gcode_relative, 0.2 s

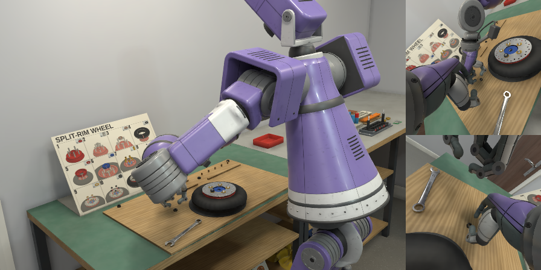R 435 149 27, -1 0 -100, 25 97 0, 12, tips 18 27 106, 17 66 108, 6 43 74, -10 40 66. L 357 196 122, 0 0 -100, -86 51 0, 9, tips 17 -30 106, 18 -64 108, 6 -43 74, -10 -40 66. Base. Camera -591 967 709, 69 -65 -31, -70 -71 -5

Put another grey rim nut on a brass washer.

T1 G91 G1 X0.1 Y-0.3 Z-8.3 A0.0 B0.0 C-1.4 S12.4
T2 G91 G1 X0.0 Y0.0 Z0.0 A0.0 B0.0 C0.0 S9.0
